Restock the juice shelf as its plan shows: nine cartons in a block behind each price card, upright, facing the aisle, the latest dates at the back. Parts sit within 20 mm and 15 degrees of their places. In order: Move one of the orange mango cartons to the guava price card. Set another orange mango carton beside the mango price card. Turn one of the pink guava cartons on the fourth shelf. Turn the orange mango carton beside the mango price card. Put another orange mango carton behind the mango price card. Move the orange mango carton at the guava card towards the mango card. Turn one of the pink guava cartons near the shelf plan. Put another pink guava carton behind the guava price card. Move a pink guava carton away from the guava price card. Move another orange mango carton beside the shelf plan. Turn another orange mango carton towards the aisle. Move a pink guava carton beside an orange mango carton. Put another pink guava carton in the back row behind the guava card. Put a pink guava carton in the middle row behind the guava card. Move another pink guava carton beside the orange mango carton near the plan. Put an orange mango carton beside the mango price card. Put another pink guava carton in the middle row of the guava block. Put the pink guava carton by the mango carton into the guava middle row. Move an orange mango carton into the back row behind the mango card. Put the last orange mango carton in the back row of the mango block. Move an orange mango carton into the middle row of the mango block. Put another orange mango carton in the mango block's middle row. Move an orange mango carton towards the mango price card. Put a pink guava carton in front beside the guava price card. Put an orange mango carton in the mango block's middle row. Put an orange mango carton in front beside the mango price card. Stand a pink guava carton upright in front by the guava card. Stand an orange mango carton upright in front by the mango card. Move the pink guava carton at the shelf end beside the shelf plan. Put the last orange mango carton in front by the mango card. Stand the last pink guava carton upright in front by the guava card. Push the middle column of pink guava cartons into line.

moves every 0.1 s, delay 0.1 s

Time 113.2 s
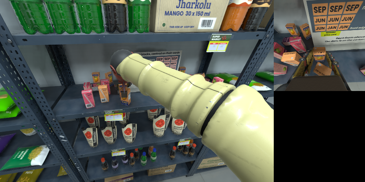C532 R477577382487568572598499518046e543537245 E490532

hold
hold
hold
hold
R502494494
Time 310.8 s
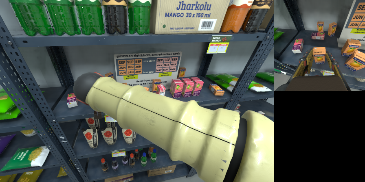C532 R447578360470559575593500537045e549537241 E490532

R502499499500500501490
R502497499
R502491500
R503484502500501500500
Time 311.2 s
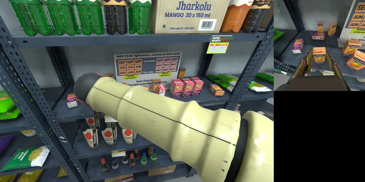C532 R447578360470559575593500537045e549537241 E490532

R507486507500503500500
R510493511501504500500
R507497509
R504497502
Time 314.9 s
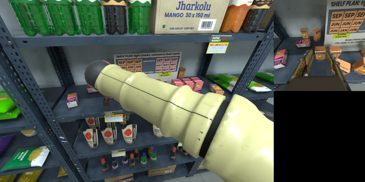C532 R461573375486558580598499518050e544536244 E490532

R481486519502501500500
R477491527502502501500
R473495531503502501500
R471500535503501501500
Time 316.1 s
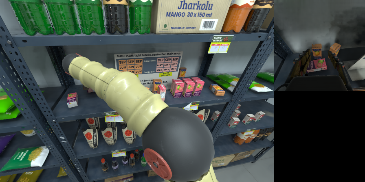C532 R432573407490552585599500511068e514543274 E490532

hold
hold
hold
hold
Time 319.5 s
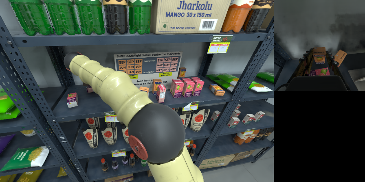C532 R428572417491551586599500511045e508547282 E490532

hold
R503493495502499500500
R506486490505499500500
R510482483506499501500
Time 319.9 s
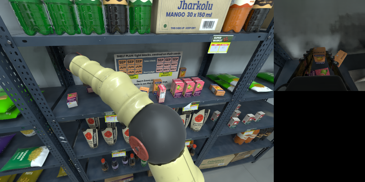C532 R428572417490549586599500511045e508547281 E490532

R512483477504498501500
R514489471501498500500
R515495465498499500500
R516500459495499499500
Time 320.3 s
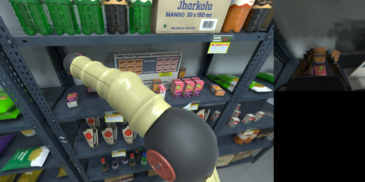C532 R432566408488544589599500514045e516542272 E490532

R516502457494499499500
R516505459493499499500
R516511462493499499500
R514513468494499499500
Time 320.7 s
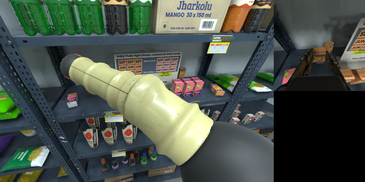C532 R439567390486550585599500516045e526538261 E490532

R511511474495499499500
R507506483496500500500
R503502493
R501499498499500500500
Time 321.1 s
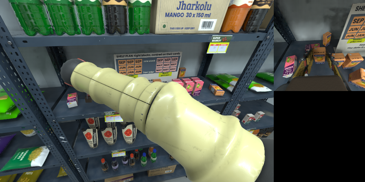C532 R443572380486556582599500517045e533537255 E490532

R501499499
hold
hold
hold
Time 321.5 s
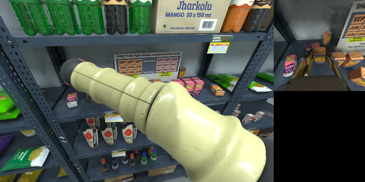C532 R443573379486557581599500517045e533537255 E490532

hold
R505503493499499500500
R509509488e506496495
R510511491499500500500
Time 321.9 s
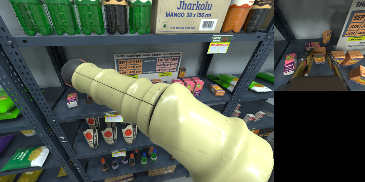C532 R444575377485558580598500518045e534537254 E490532

R508510496499500500510
R505508500499500500505
R502502500
hold
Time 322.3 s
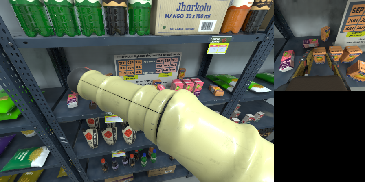C532 R446579376485558580598500518045e536537252 E490532

hold
hold
hold
hold
R502495494e500507499
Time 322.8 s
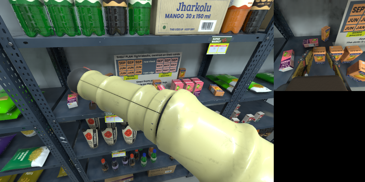C532 R446580376485558580598500518050e536537252 E490532

R503491489
R505488484
R507485483500501500518
R515490483499505500500
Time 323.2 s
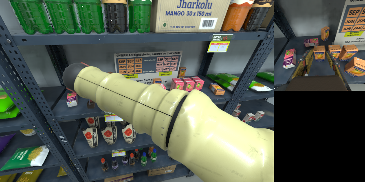C532 R447574371485558580598500518050e538537250 E490532

R521494485499509501500
R527496484500513501500
R531496481500517500500
R534496481499519500500
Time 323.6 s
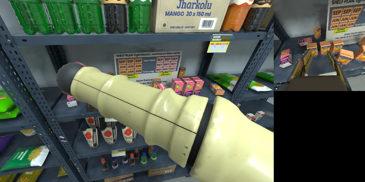C532 R457572365497558581600502503063e543537246 E490532

R536496484499518499500
R532498490499515499500
R524499495500511499500
R514499498500507499500
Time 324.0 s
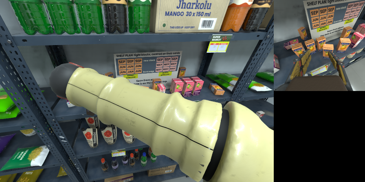C532 R470572359516559579598501479068e545537245 E490532

hold
hold
hold
hold
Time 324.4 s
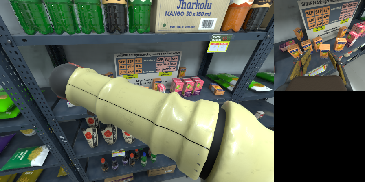C532 R472572359520559578597500475068e545537245 E490532

R509500501500504500500
R517502503500507499500
R518507509500507499500
R515510513500505500500
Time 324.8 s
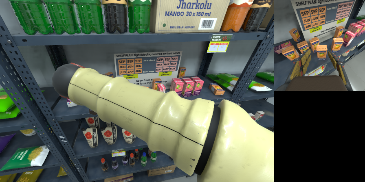C532 R476573360525559577595500469068e544537246 E490532

R511510514
R507507511
R504503505
hold
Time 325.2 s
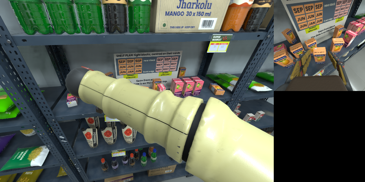C532 R480577366528559576594500466068e542537247 E490532

hold
R502498499500500500460
R502498500500500500460
R501498500500500500460
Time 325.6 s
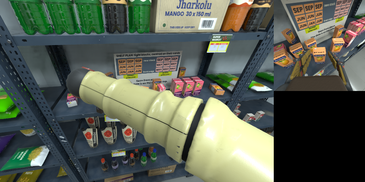C532 R480577366528559576594500466068e542537247 E490532

hold
hold
R502499498500500500460
R502499498500500500460
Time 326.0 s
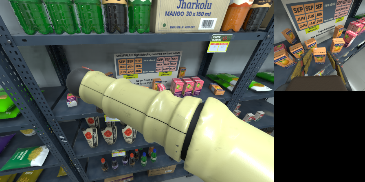C532 R480577366528559576594499466057e542537247 E490532

R501498499500500500460
R501498499500500500460
R501498499501500500490
R502498499501500500490
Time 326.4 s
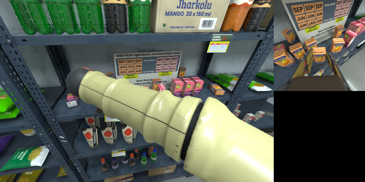C532 R480578366528559576594499466045e542537247 E490532

R502498499500500500490
R502497499
R501490499
R500484499500498500500
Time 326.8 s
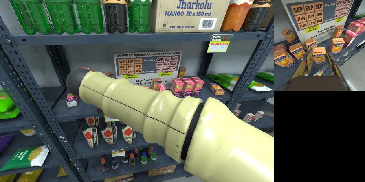C532 R480577366528559576594499466045e542537247 E490532

R498486499500496501500
R497492499501495501500
R498496499501496500500
hold
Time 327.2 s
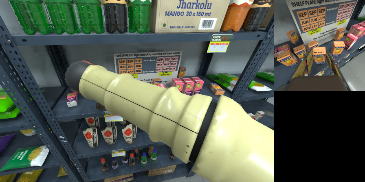C532 R478573366523559577596500471045e543537246 E490532

hold
R501498500
hold
hold
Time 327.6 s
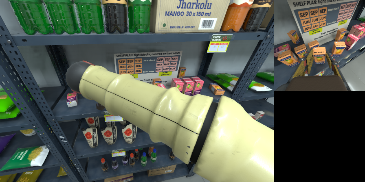C532 R478573367523559578596499472045e543537246 E490532

R496498499500495500500
R490499499500490500500
R487499499500486500500
R484498499500484501500
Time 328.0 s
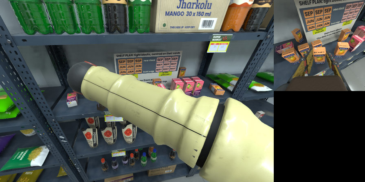C532 R475573367516559579598499481045e544537245 E490532

R483498499500483501500
R484500499500483500500
R487499499501486501500
R491498498501490501500
